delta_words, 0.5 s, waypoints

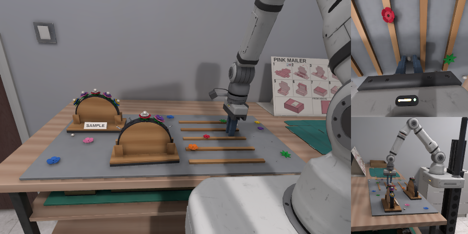R 228 343 652, 0 100 0, -9 0 100, 18. Base. Camera 367, 2 41 91, 100 -5 0

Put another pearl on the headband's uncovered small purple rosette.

R left 1 up 11 near 1 close 8 B500500500
